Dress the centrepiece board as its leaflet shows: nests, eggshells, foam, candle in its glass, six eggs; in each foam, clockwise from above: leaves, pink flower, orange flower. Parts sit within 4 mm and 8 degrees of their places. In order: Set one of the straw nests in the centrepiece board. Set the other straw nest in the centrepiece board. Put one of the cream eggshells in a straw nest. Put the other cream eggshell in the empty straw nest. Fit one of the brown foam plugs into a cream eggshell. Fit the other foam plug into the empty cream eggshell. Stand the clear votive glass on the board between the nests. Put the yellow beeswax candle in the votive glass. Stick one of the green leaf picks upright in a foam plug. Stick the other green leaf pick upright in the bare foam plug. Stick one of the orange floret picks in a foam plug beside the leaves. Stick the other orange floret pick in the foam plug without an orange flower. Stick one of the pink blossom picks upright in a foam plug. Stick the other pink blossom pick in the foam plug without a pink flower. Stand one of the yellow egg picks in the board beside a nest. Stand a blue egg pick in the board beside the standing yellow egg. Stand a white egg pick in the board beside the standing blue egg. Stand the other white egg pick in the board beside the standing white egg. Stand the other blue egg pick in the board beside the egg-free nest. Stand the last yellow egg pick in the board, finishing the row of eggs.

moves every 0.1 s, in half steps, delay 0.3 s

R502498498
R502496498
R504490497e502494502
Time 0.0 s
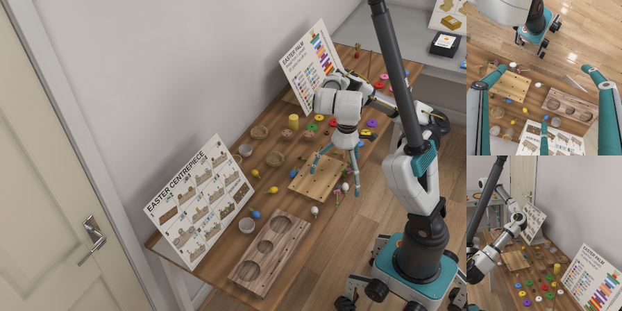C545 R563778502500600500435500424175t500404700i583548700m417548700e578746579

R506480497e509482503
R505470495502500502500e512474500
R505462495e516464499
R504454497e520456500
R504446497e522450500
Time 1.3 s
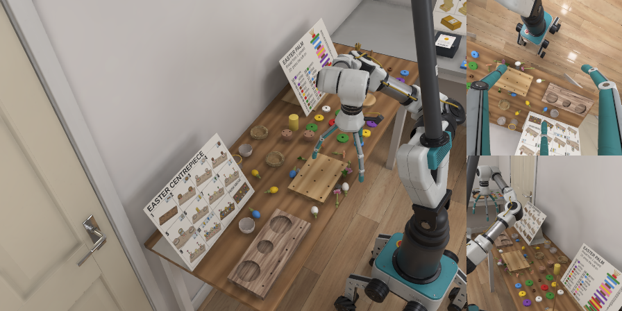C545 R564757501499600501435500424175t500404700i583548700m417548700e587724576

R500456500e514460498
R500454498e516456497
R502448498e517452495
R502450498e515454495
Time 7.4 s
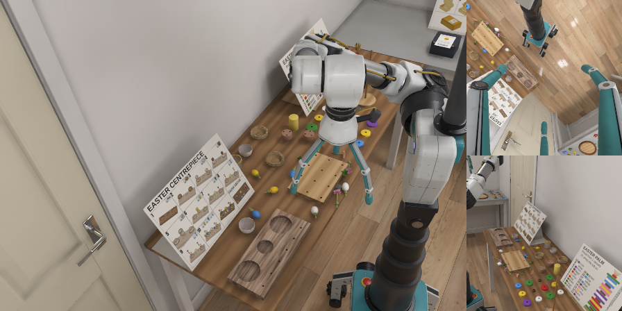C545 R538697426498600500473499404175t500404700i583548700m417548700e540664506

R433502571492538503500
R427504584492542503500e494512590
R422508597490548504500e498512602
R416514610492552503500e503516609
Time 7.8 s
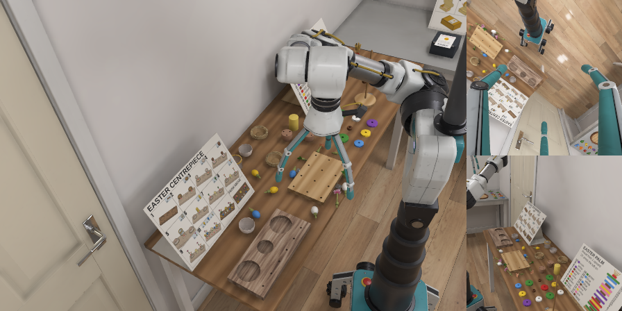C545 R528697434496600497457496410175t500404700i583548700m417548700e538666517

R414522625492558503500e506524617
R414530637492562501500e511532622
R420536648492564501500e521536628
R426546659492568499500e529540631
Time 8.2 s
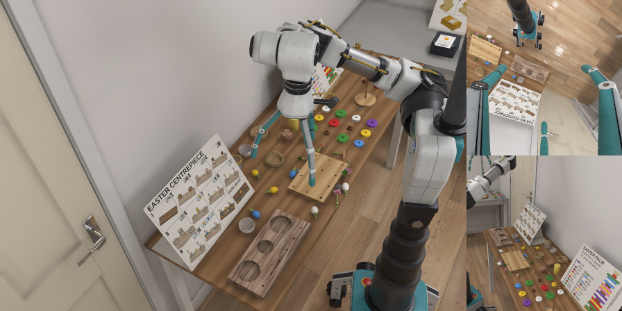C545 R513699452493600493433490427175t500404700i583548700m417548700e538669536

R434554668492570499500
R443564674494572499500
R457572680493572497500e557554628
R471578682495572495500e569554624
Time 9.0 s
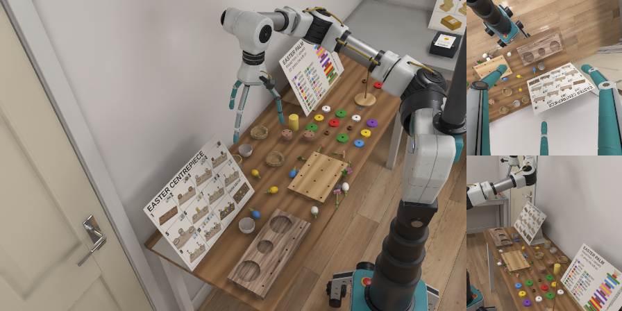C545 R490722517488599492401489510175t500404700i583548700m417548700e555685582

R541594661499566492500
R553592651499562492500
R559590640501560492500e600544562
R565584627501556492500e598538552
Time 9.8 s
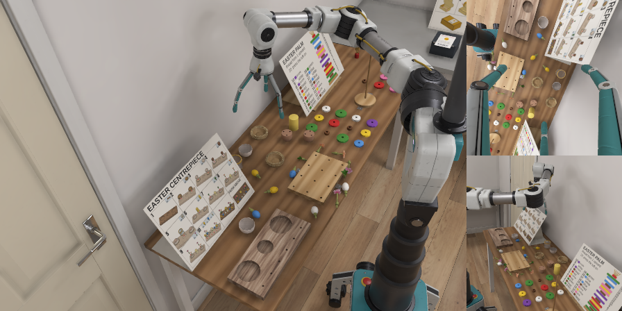C545 R506755573494600498437498578175t500404700i583548700m417548700e590703609

R559546559503530493500
R549538546503524495500
R538528534501520496500
R528518523502514498500
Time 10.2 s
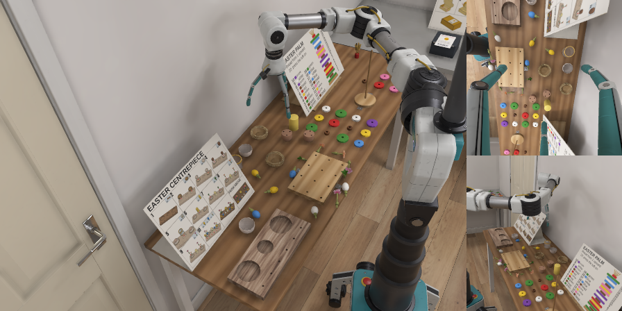C545 R518766588498600499458500591175t500404700i583548700m417548700e603707614

R518508511500508498500
R509502503
hold
hold
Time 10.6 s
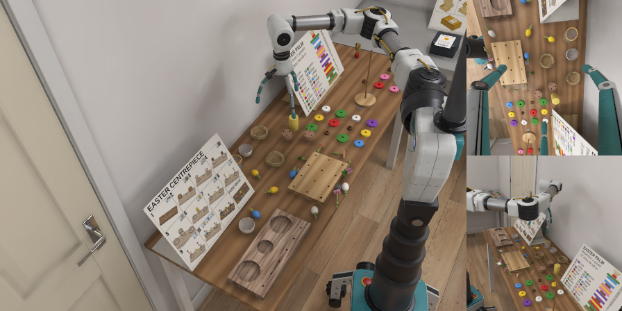C545 R523771593500600500467500594175t500404700i583548700m417548700e609708615

hold
hold
R503496493
R503494493
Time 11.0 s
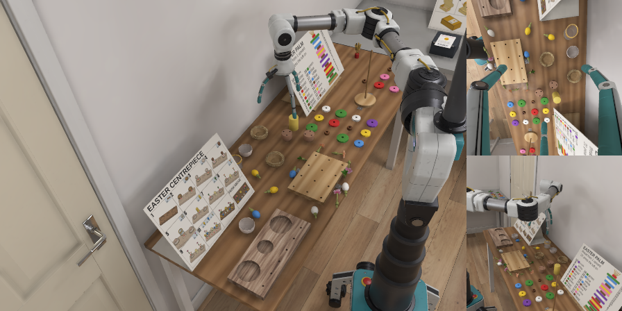C545 R524771593500600499467501594175t500404700i583548700m417548700e609708615

R503494493
hold
hold
hold
hold
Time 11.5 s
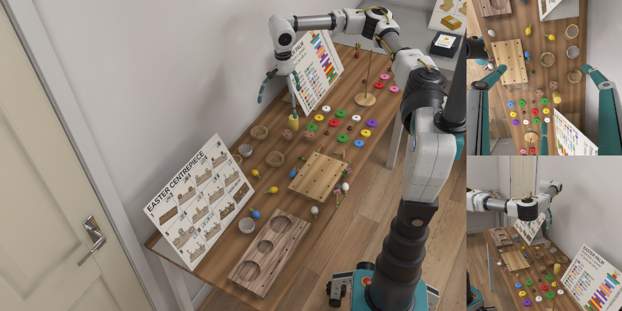C545 R524770593500600499467501594175t500404700i583548700m417548700e609708615

hold
R497518494502502500500t500505500i495497500m505497500
R490544490502504500500t500511500i491495500m509495500
R481582483500510500500t500512500i490494500m510494500
R472610481500514502500t500511500i490495500m510495500e475522496
R470632479500520502500t500511500i490495500m510495500
R470640477500522502500t500511500i490495500m510495500
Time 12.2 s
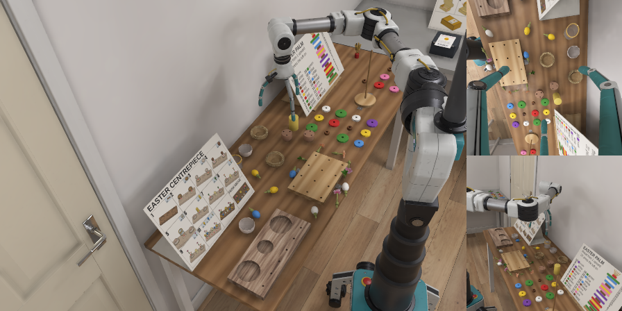C545 R522777592500600500469500595159t500414700i574543700m426543700e607710615

R469644475500524500500t500511500i491494500m509494500
R470644477500524500500t500511500i491494500m509494500
R474634480502520502500t500511500i491494500m509494500
R481618483502514502500t500511500i490494500m510494500
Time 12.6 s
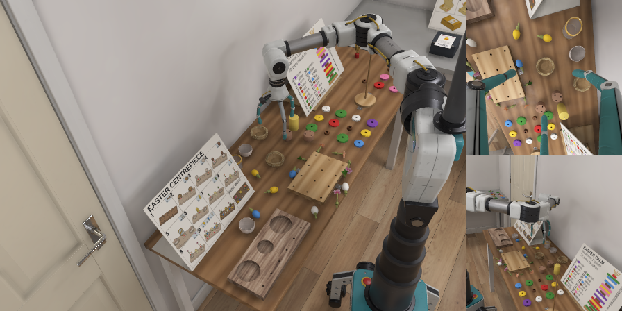C545 R515806588501600500484500599128t500430700i561535700m439535700e600716613

R490592488500508502500t500511500i490494500m510494500
R497566492500504502500t500502500i497498500m503498500
R500536498t500513499i484491499m516491499
R502512498t500503500i497499500m503499500
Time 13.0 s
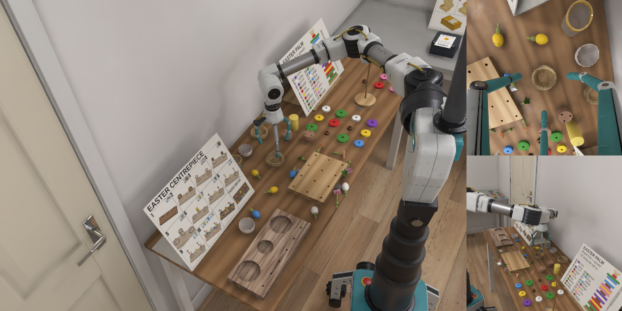C545 R512825585501600500492500600103t500442700i550529700m450529700e592724610

Rt500510499i489494499m511494499
Rt500497500i505503500m495503500
hold
hold
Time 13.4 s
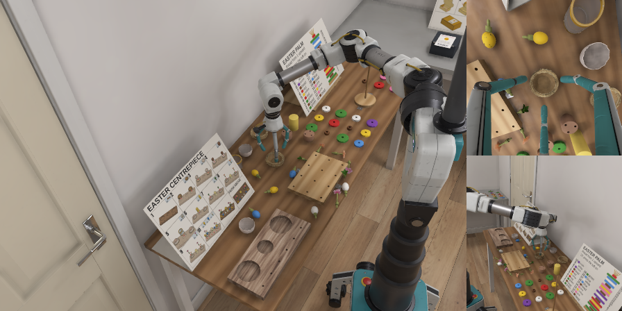C545 R512830585500600501493499600081t500452699i540523699m460523699e592726610

hold
hold
R502510498
R502524500498500500500
R504534499
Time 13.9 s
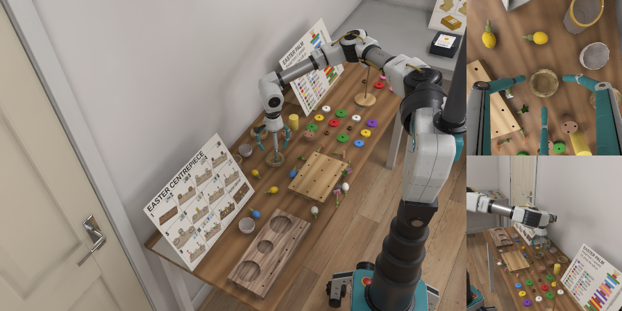C545 R512830585500600501493499600092t500448699i545526699m455526699e592726610

R504534499
R504528497
R502520498e495506497
R501510496e498500498
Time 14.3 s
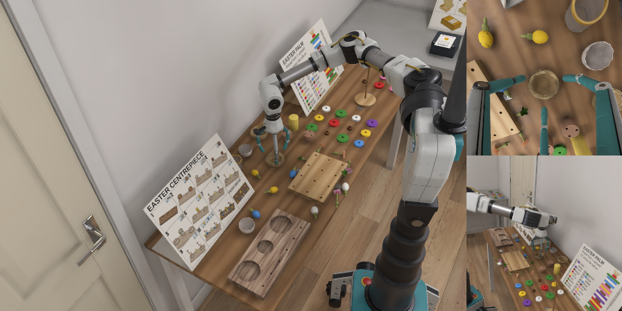C545 R512835586500600499493501600092t500448699i545526699m455526699e591729609

R501504496
hold
hold
hold
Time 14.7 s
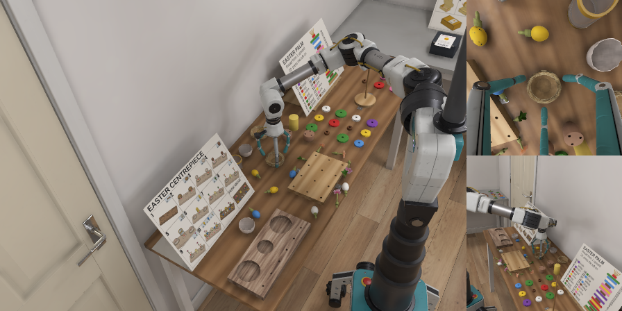C545 R512838586500600500493500600092t500448699i545526699m455526699e590729609

Rt500505500i496497500m504497500
hold
Rt500505500i496497500m504497500
Rt500505500i496498500m504498500
Rt500505500i496498500m504498500
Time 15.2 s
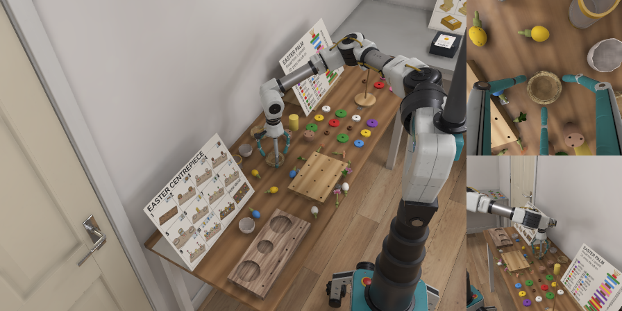C545 R512838585500600500493500600085t500452699i543524699m457524699e590729609

Rt500505500i496498500m504498500
Rt500505500i496498500m504498500
Rt500505500i496498500m504498500
Rt500499500i500500501m501500500
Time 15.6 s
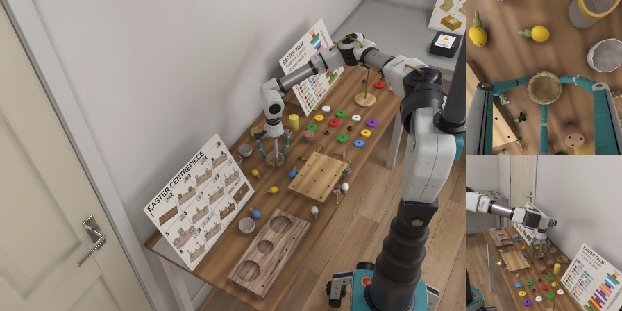C545 R512838585500600500493500600074t500458699i538522699m462522699e590729609

Rt500504499i495496499m505497499
R502488498i494496499
R502472498
R498450488t500504500m505497500
R494428468500502500500
R487416439
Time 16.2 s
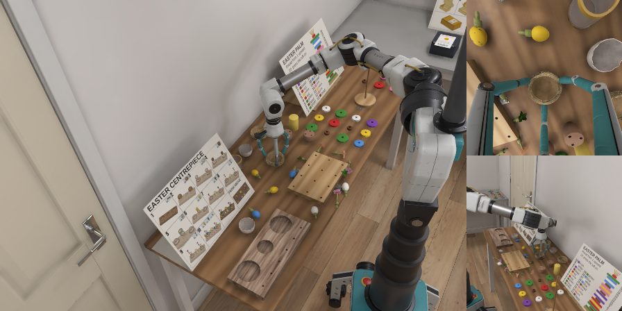C545 R512837585500600500493500600071t500459699i537521699m464521699e591728609

R479412406500504500500
R473424379500506500500
R467442362502508500500e425488468
R466462352502508500500e413494458
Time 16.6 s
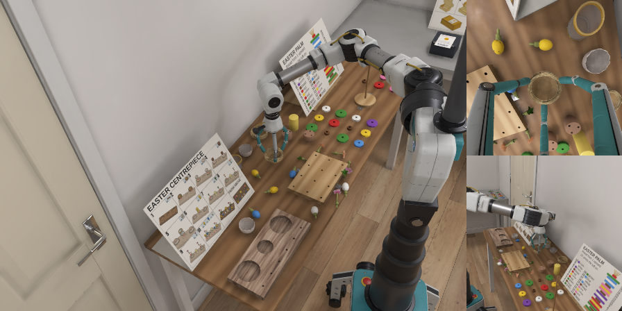C545 R509821574499600499495501600071t500460699i537521699m464521700e589724609

R465472348500508500500e408500449
R467482345500510498500e406506441
R467486345498510500500e405508431
R467492345500510500500
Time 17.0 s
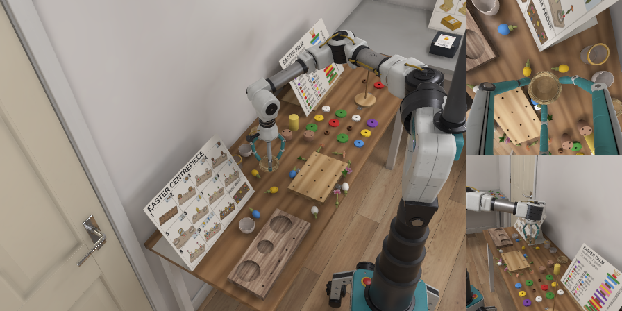C545 R503815548500600500500500600071t500460699i537521699m464521700e574723602

R465494346500510500500
R465498346498512500500
R467498345498512500500
R467500347498510502500
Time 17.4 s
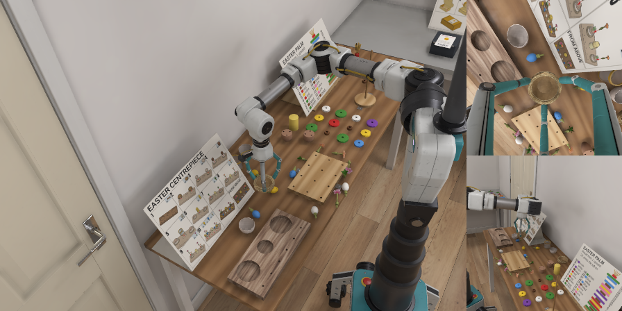C545 R497814524500600500505500600070t500460699i537521699m464521700e556724588

R465500348500510502500
R465504346500510502500
R465506346500510502500
R467514347500508502500
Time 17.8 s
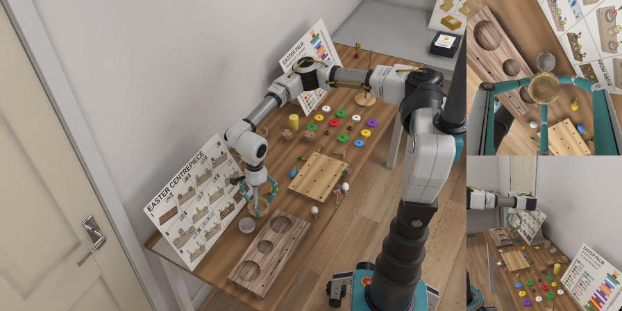C545 R490814497500600500512500599070t500460699i537521699m464521700e541727568

R467522349500508502500
R469536361
R473550379498506502500
R481558414
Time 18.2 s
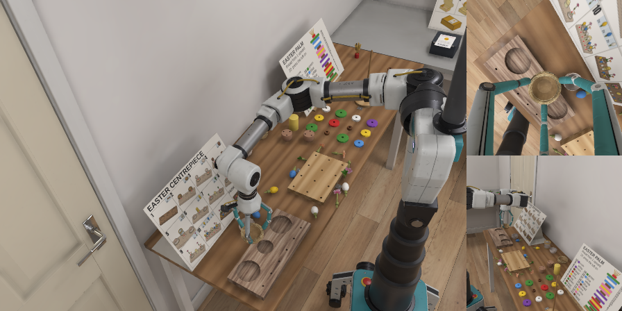C545 R484817469500600500518500598070t500460699i537521699m464521700e531730543

R491558451
R497542480500500502500
R501524494
hold
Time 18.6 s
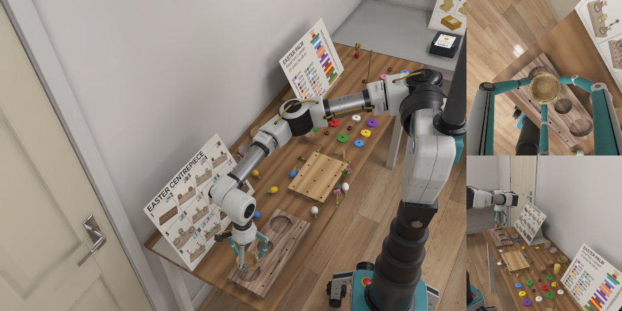C545 R480826452500600500521500598070t500460699i537521699m464521700e530736524

hold
hold
Ri495498500
hold
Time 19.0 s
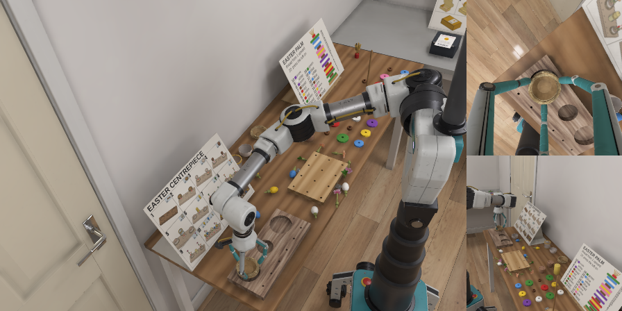C545 R480830452500600500520500598070t500460699i537521699m464521700e530737523

hold
hold
R502498500
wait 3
R502508500
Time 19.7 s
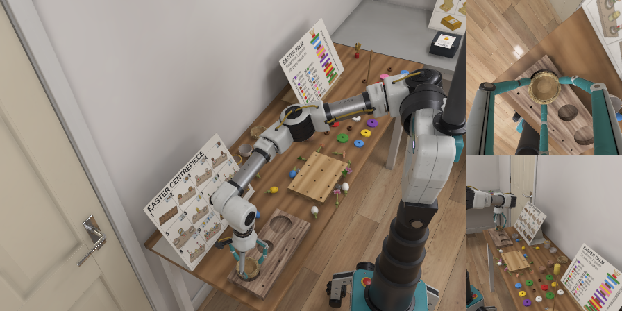C545 R480830452500600500520500598069t500460699i536521700m464520700e530737523

R502516500
R502524500500500498500
R502524498
R502520498
R501514496
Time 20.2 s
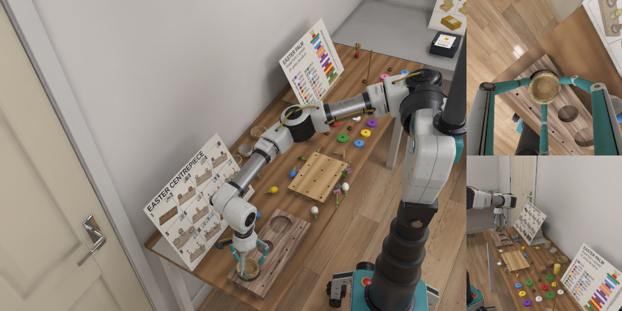C545 R480832452500600500520500598069t500460699i536521700m464520700e530739523

R502508498
hold
hold
hold
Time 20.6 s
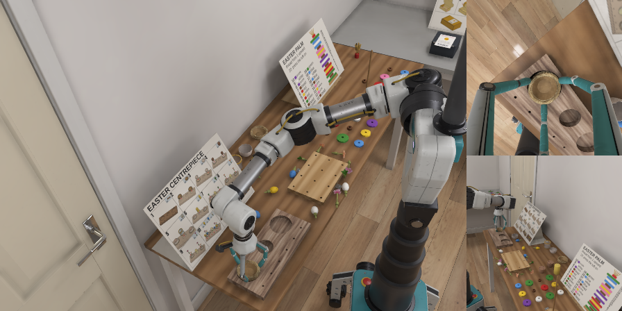C545 R480836452501600500520500598069t500460699i536521700m464520700e531741522

Rt500502500i496499499m504498499
Rt500501500i499500500m501499500
Rt500499500i501500500m499500500
Rt500498500i501500500m499501500
Rt500498500i502501500m498501500
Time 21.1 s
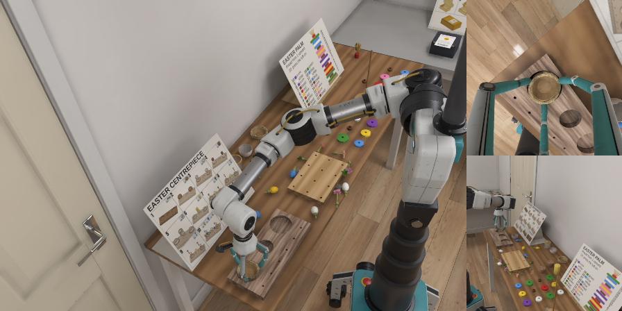C545 R480836452501600500520500598070t500460699i536522700m464520700e531741522

Rt500497500i502501500m498502500
Rt500494500i505503500m495503500
Rt500492500i506503500m494504500
hold
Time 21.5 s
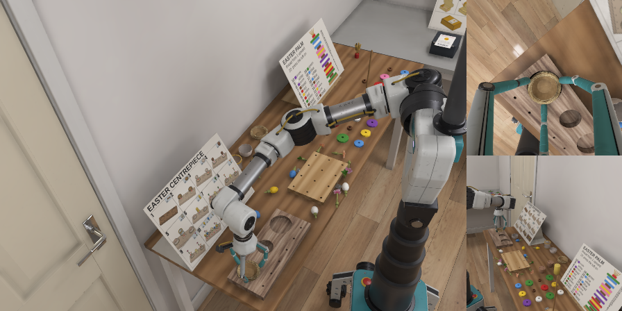C545 R480836452501600500520500598075t500457699i538522700m462522700e531741522

hold
R502496498
R502480498
R502462498
